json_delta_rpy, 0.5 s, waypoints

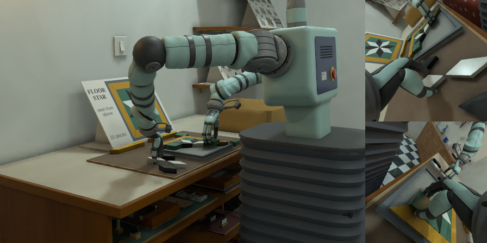R 367 -57 52, -1 0 -100, -1 100 0, 40, tips 13 12 104, 20 65 105, 5 65 105. L 428 213 29, 0 0 -100, -38 93 0, 37, tips 13 -14 104, 20 -64 106, 5 -64 105. Base. Camera -441 1390 423, 54 -83 -18, -84 -54 0

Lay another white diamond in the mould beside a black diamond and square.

{"right": {"position": {"x": 0.3, "y": -0.2, "z": -0.4}, "grip": 0.55, "thumb": {"thumb_x": 0.1, "thumb_y": -2.9, "thumb_z": 0.2}, "index": {"index_x": 0.1, "index_y": 3.1, "index_z": 0.2}, "middle": {"middle_x": 0.1, "middle_y": 3.1, "middle_z": 0.4}}, "left": {"grip": 0.16, "thumb": {"thumb_x": 0.1, "thumb_y": -6.5, "thumb_z": 0.0}, "index": {"index_x": 0.0, "index_y": 8.7, "index_z": 0.1}, "middle": {"middle_x": 0.0, "middle_y": 7.2, "middle_z": 0.1}}, "base": {"forward": 0.0, "left": -0.1, "turn_left": 0.0}}
